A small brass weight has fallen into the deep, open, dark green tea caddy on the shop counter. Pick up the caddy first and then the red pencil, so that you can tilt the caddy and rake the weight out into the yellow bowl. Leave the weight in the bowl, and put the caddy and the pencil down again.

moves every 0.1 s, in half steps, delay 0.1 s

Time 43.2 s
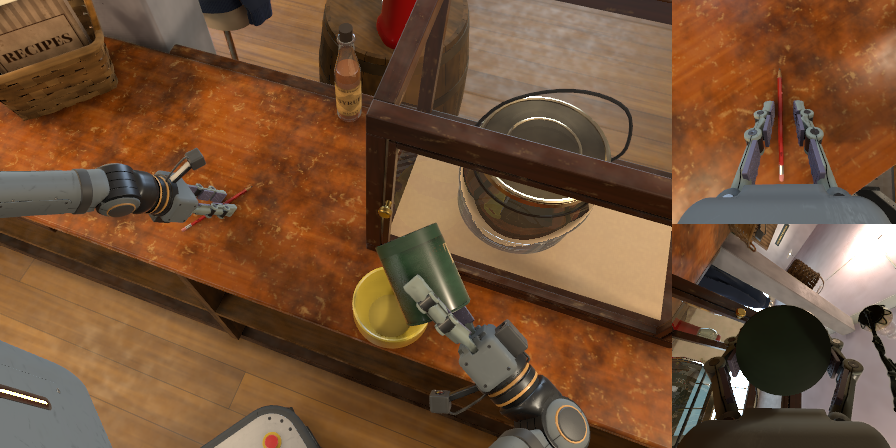C563 R520659314437478575474416453082e497638226 L437716376547581534559500419026e360615323

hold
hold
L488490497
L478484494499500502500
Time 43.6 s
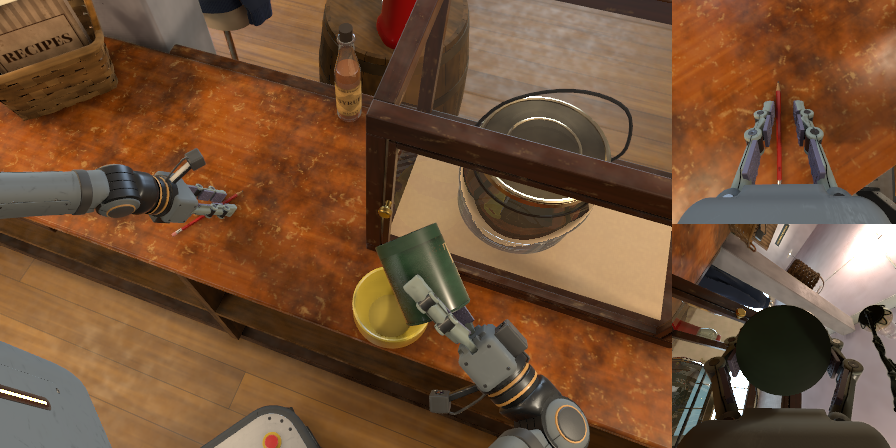C563 R520659314437478575474416453082e497638226 L437716376547581534559500419025e360615322

L461480483498500503500
L450486471496500507500
L440492460495502508500
L441496459495502508500
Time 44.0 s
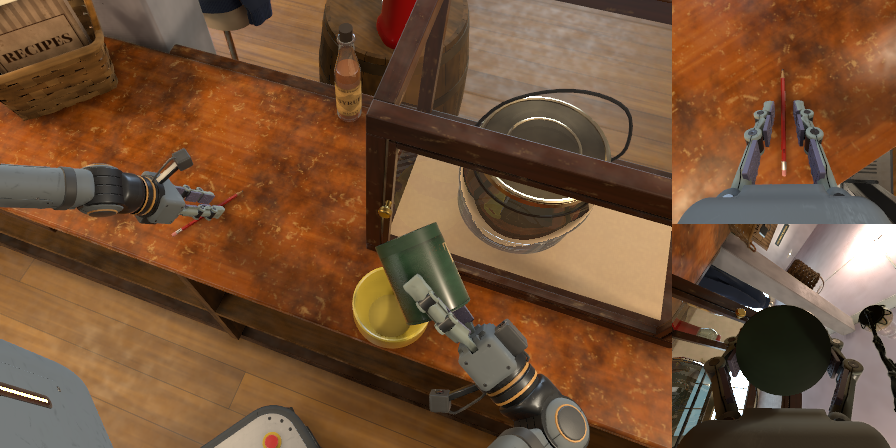C563 R520659314437478575474416453082e497638226 L430714374545583533559500419026e357608326

L447502465494502506500
L457510471495500504500
L468514480
L479512485498500503500
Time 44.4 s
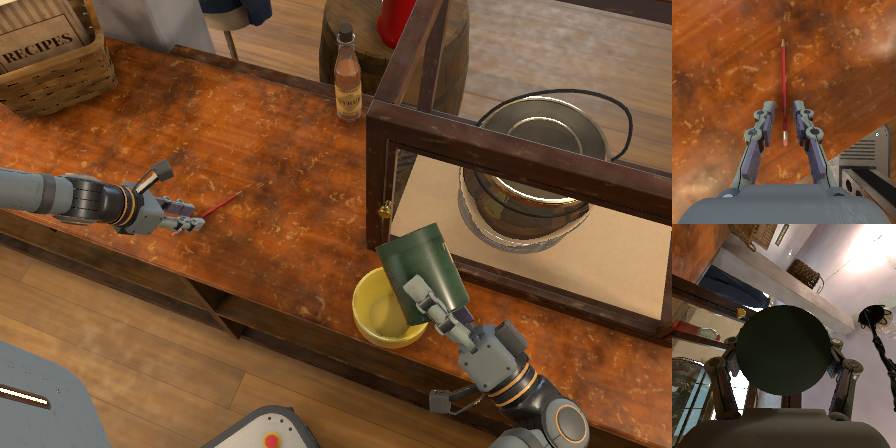C563 R520659314437478575474416453082e497638226 L422715368542585530558500419025e355601328

L489506491
hold
hold
hold
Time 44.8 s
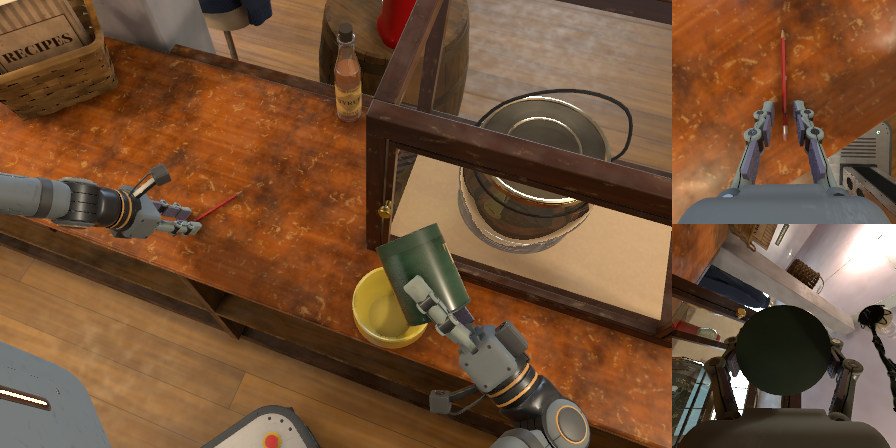C563 R520659314437478575474416453082e497638226 L421716368542586530558500419026e354602327

L488502493
L486502492499498502490
L485502491499498502490
L486502492499498502490
hold
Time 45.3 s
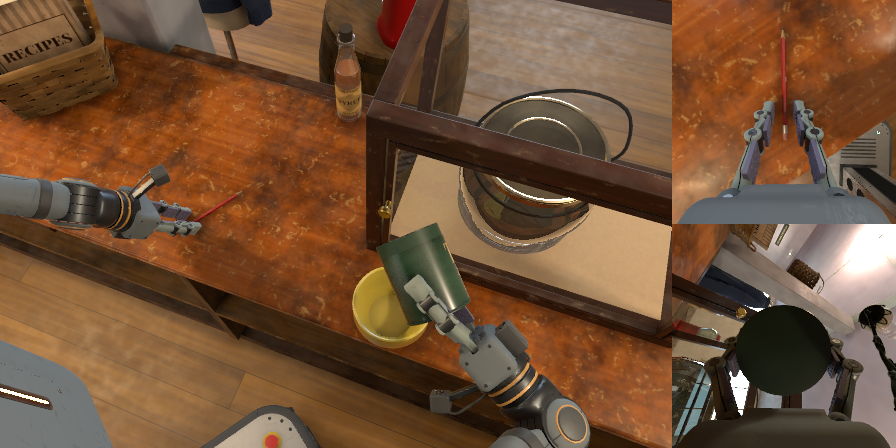C563 R520659314437478575474416453082e497638226 L421716367542585531558500419026e354602327

L487502494498500503490
L489502498498500503492
L492500497498500503493
L494500499
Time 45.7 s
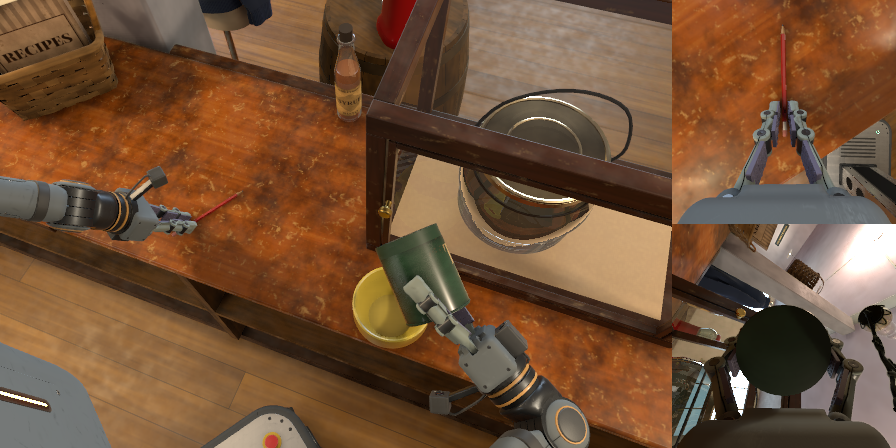C563 R520659314437478575474416453082e497638226 L420716367542586530558500419007e354601327

hold
hold
hold
hold
hold
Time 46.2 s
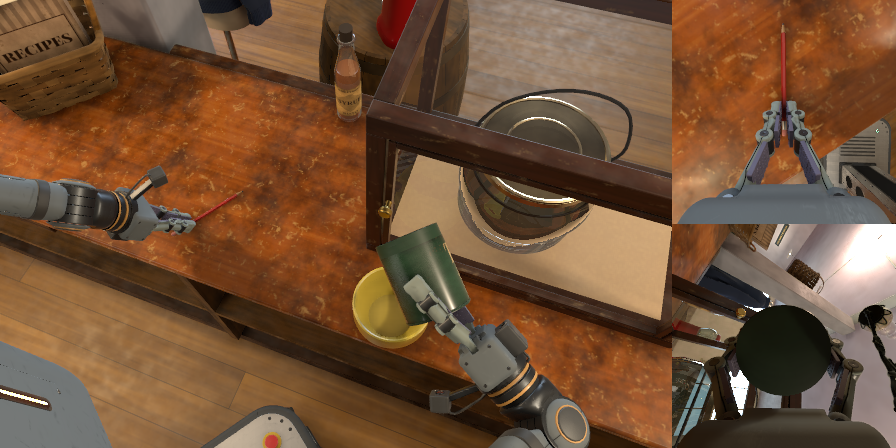C563 R520659314437478575474416453082e497638226 L420716367542586530558500419006e354601327

L494500499500500500500
hold
hold
hold
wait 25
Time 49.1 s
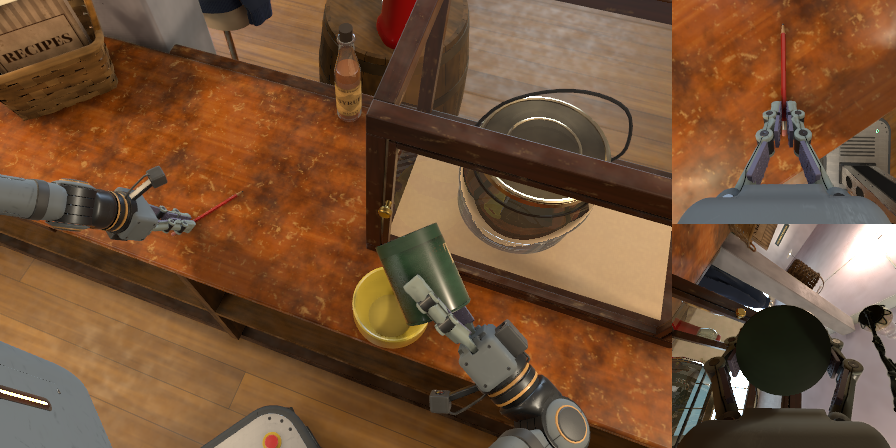C563 R520659314437478575474416453082e497638226 L420716367542586530558499419006e354601327

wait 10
R498502496498498503500 L512490500
R495506492495498508500 L528478501499498502500
R492512486489496517500 L553454502497494501500
R491518480485496524500 L564438502494486501500
R490526475478494531500 L556442502489476498500
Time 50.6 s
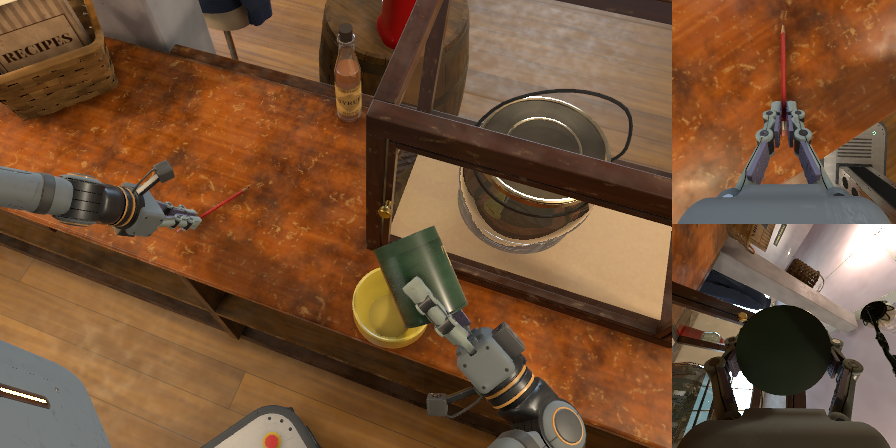C563 R519661313437477574479413456082e497639226 L424712367541586529560499420006e355599330

R487530471475494536500 L538458500485464498500
R486532470474494538500 L523474498482458498500
R483534471473494540500 L518480497480454497500
R482534472473494540500 L517482496480454497500
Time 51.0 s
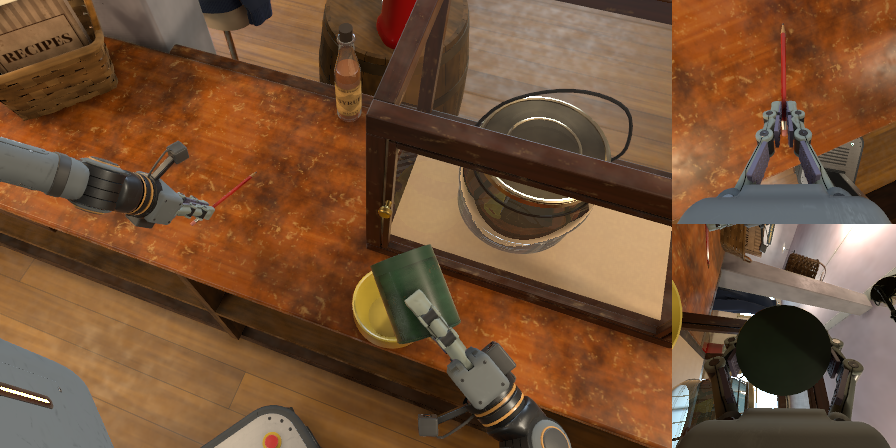C563 R517666309440475576499405468082e495640223 L431705368536589530574492434006e359593339

R485534474473494540500 L519482495482454496500
R486534473473494540500 L521480497482456496500
R486534473473494540500 L522480495482456496500
R483534471473492540500 L522480495480456495500
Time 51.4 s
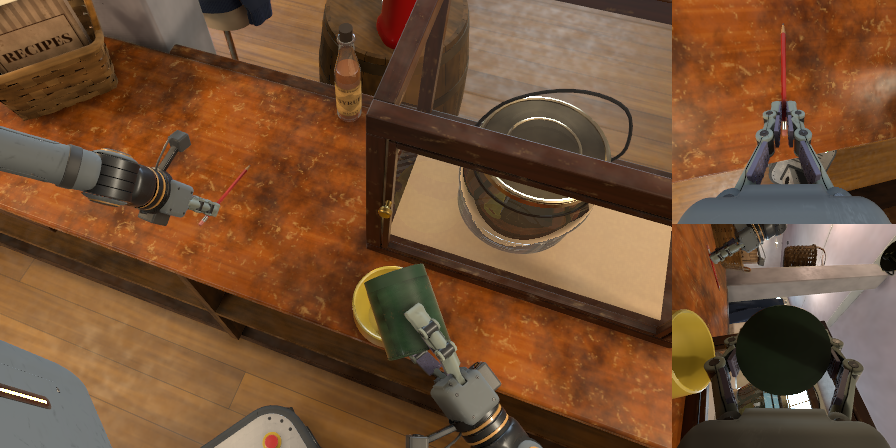C563 R515672305443474578523404484082e493641221 L435703367530591528589484457006e360594340

R481532470473492540500 L521482492479454496500
R483532471473494540500 L522480490479454496500
R488534474471496539500 L522480490479454496500
R490538482473498535500 L524480491480456495500
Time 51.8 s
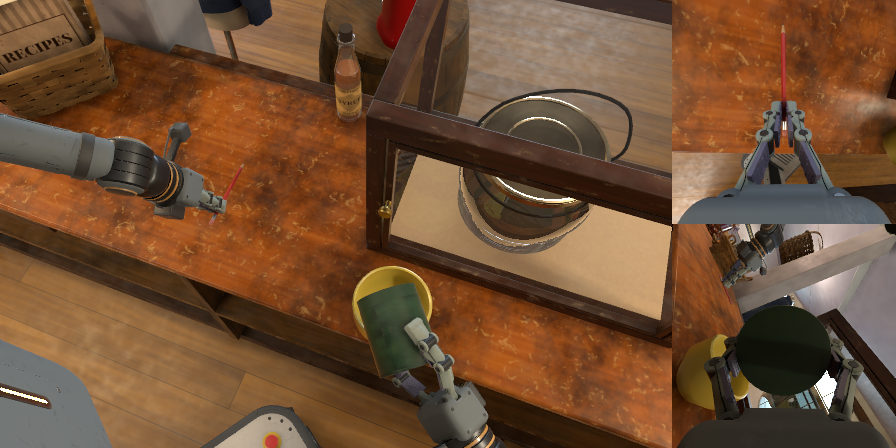C563 R512678301446473580545411500082e491642218 L439700367525594524596479484006e362595342

R495542490475498529500 L524480491478456494500
R496544495483498520500 L527480491478456494500
R499542497489500510500 L525480490478456494500
R501528498 L528480489478456494500
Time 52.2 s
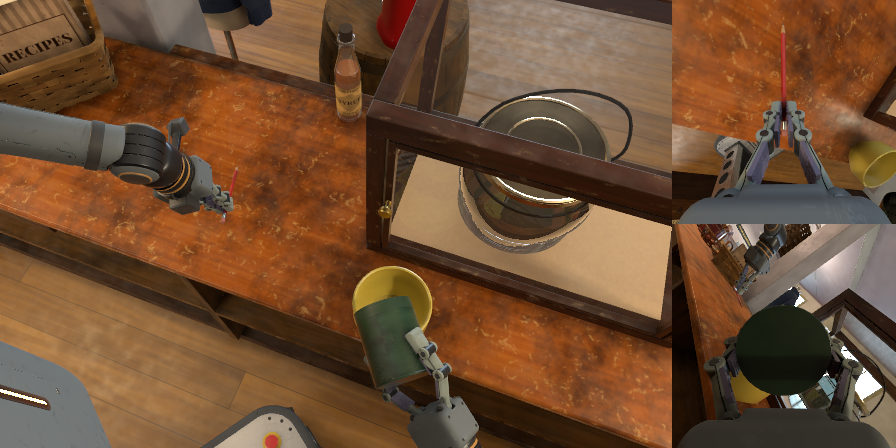C563 R511685299450475583559420512082e492642218 L443697366523596518596475512006e363597342

L527480491478456494500
L525480490477456495500
L525482490477458495500
R498496496500500500500 L525482490477458495500
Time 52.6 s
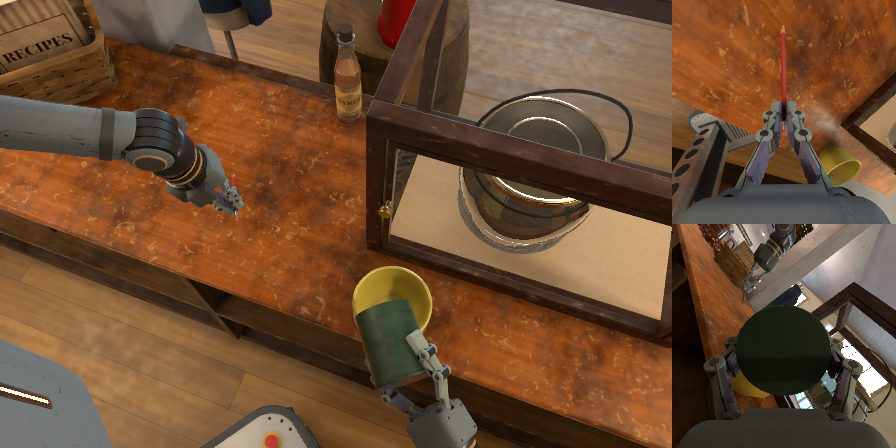C563 R512688299450476583559420513082e496640220 L447694364522597512589475539006e365600342

L527484491477458495500
R499498497 L526484492477456495500
L526484492477456495500
L526484492477456495500
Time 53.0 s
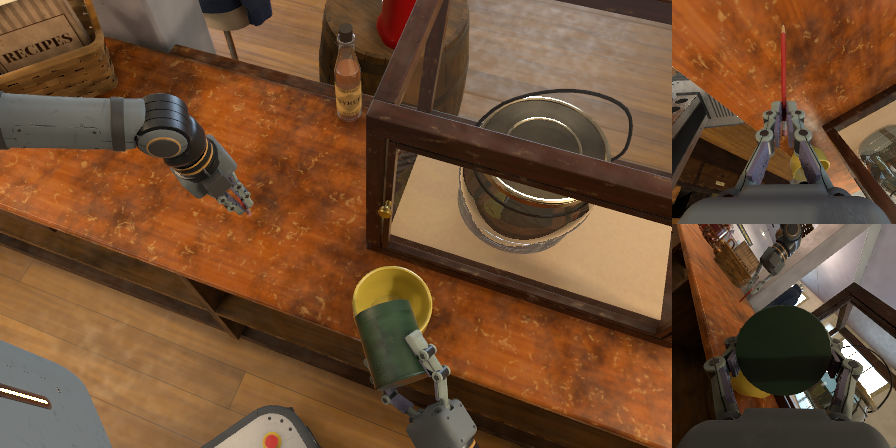C563 R512688299450476583559420513082e496641220 L452692363522597504576480562006e366605341

L526484492475456494500
L527486491474458496500
L526488492474458496500
L529488492474458496500
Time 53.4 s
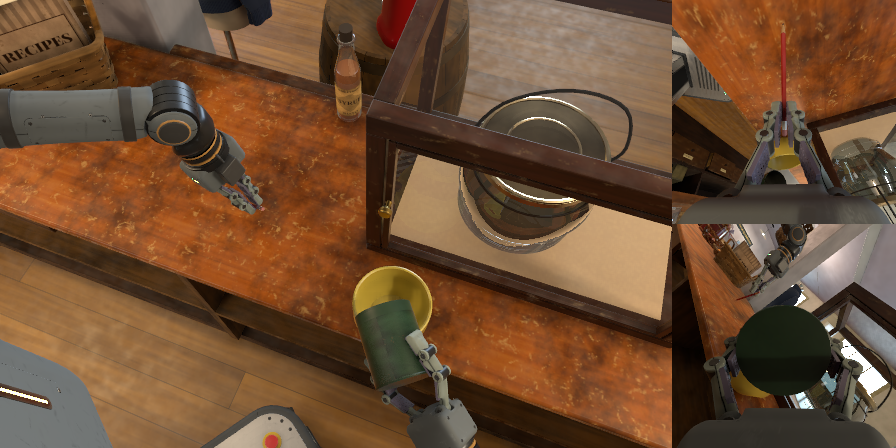C563 R512688299450476583559420513082e496641220 L456690362525597496557489581006e368608340

L528488494476458497500
L529488492473458498500
L530488493473458498500
L532488494473458498500
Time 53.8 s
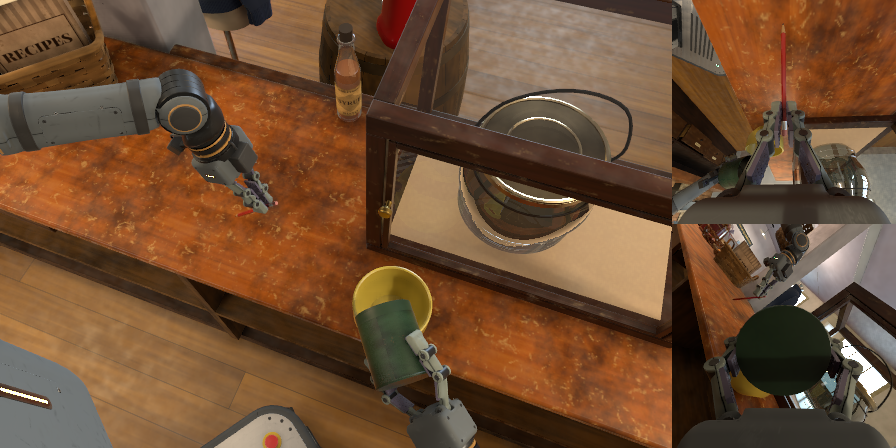C563 R512688299450476583559420513082e496641220 L461688362529595488535501594006e371613339

L531490496473458498500
L530490493473458498500
L529490495473458498500
L532490494473460498500
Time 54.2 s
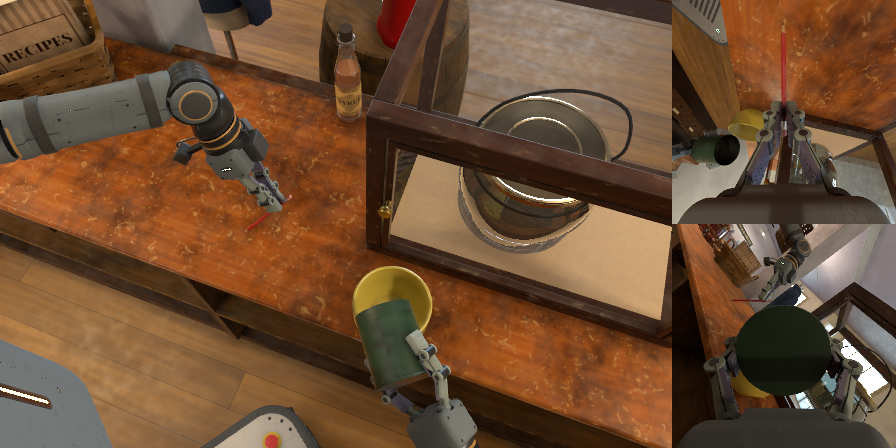C563 R512688299450476583559420513082e496641220 L467687361534592481512516598006e375617338

L533490497473460498500
L534490495472460496500
L533492497471460498500
L534492495471460498500
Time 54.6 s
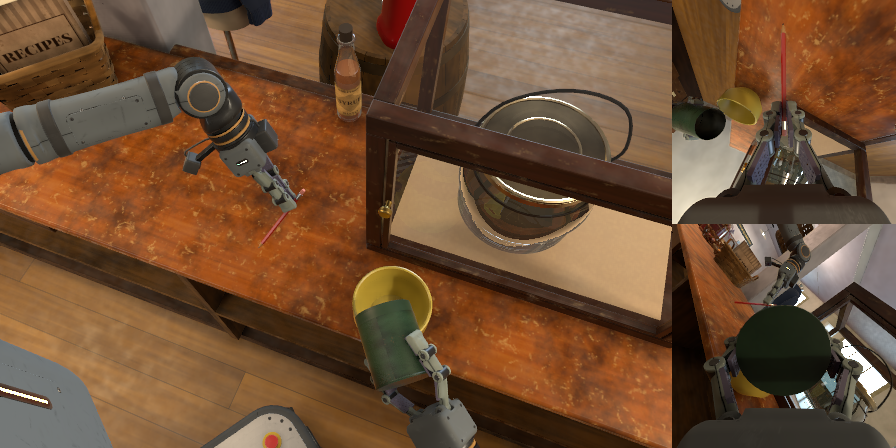C563 R512688299450476583559420513082e496641220 L472685361540588475489532594006e378621337

L533492497471460498500
L534492495472460499500
L534492495472460499500
L534494495469460500500
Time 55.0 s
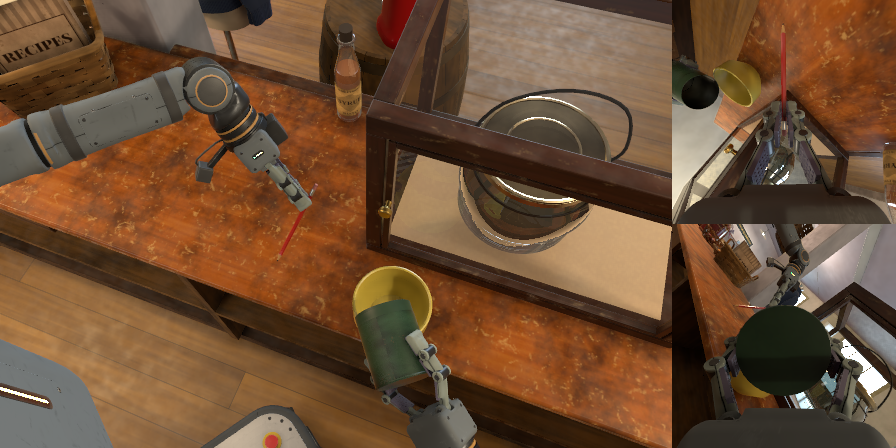C563 R512688299450476583559420513082e496641220 L478685360547583470469547582006e382624336

L534496495469460500500
L533496492469460500500
L534498491471460498500
L533498488471460498500
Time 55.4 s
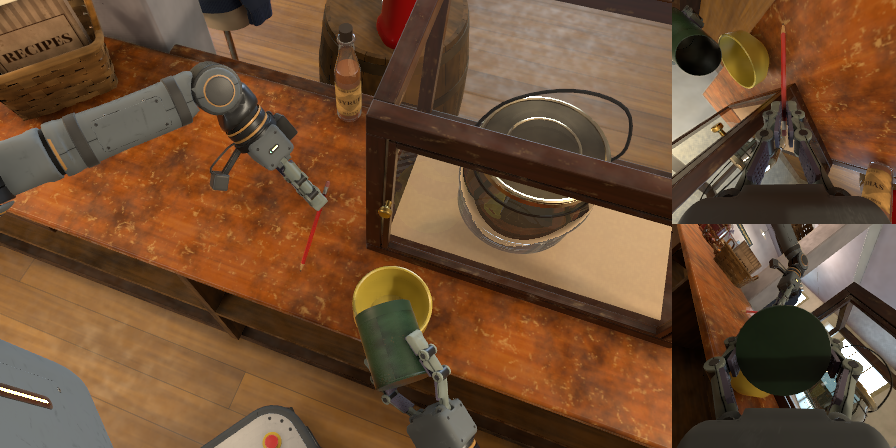C563 R512688299450476583559420513082e496641220 L484684360554578467452560563006e385628334

L533500485471460498500
L532500482471460498500
L532502480471460498500
L530502478471460498500
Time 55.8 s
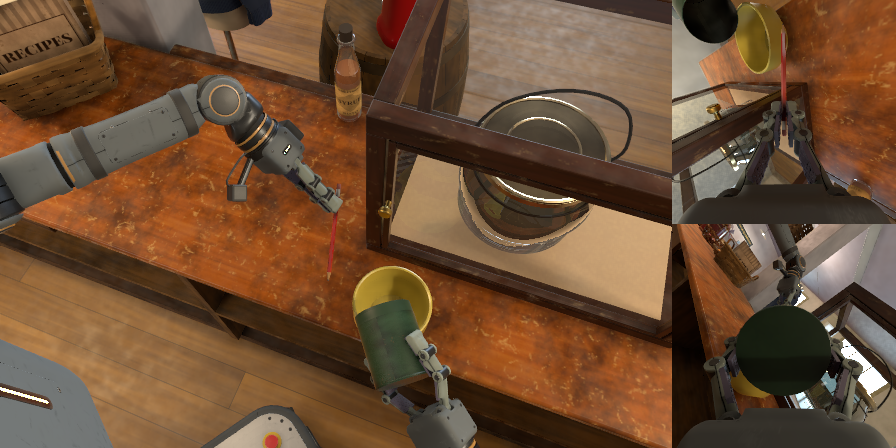C563 R512688299450476583559420513082e496641220 L489685358562571468440570539006e387630331

L527502475471462498500
L526502469472462496500
L525502464474464496500
L522500457480472497500
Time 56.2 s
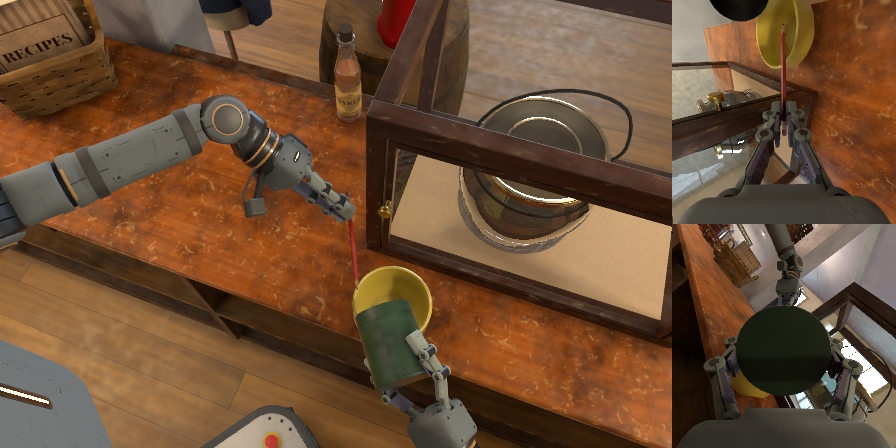C563 R512688299450476583559420513082e496641220 L494685354570565471435575513006e388633326

L518500452489484498500
L513498463
L506498478498498499500
hold
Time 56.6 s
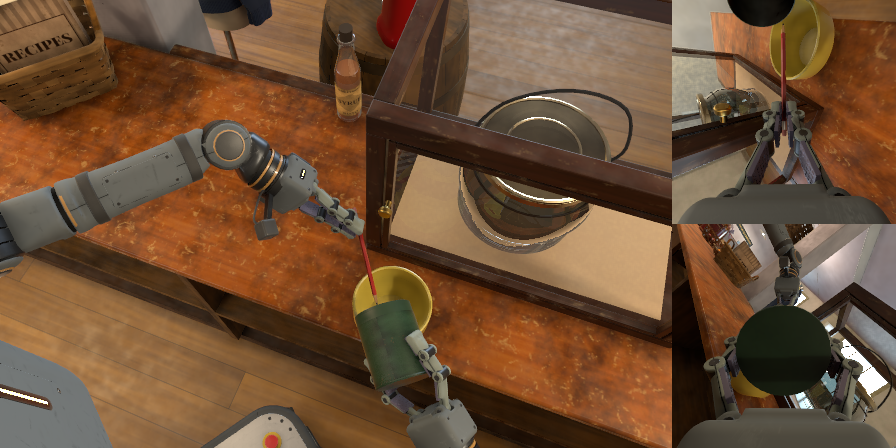C563 R512688299450476583559420513082e496641220 L497686347573563474435576501006e387636320

hold
hold
hold
hold
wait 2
